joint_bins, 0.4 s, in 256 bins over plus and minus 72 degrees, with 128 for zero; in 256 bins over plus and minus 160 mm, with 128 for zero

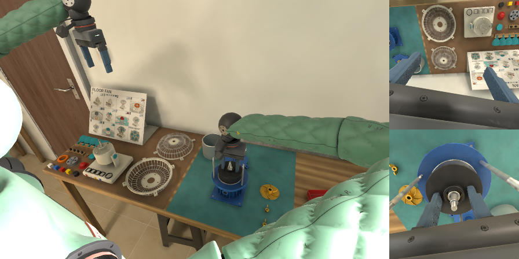R joints 104 38 -115 118 -88 71 -115, 657 -99 929, 0 0 -100, -21 98 0, 46. L joints 138 69 -102 124 123 -107 54, 516 350 1334, 0 0 -100, 8 100 0, 110. Torso joints 667. Base. Camera 108 -363 1571, 64 49 -59, 56 -82 -8

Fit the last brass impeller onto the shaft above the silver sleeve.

130 129 130 129 131 130 127 107 128 128 128 128 128 128 128 255 128 128 128 128
